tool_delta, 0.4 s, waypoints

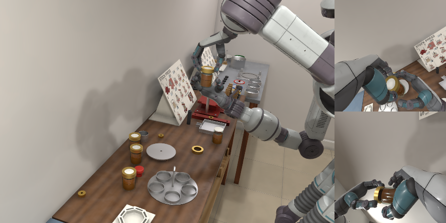R 210 467 1321, -29 -70 -65, -91 0 42, 74, tips 22 11 153, 33 106 154, 9 105 154. L 204 408 1313, 0 100 1, 95 1 -30, 49, tips 22 -22 153, 35 -91 155, 9 -91 155. Base. Camera 862, 3 43 90, 100 -7 0

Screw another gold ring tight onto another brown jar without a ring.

R499499500500500500493t500505500i500495500m500496500 L500500499500500501485t505465491i498517497m499517494 B500500500
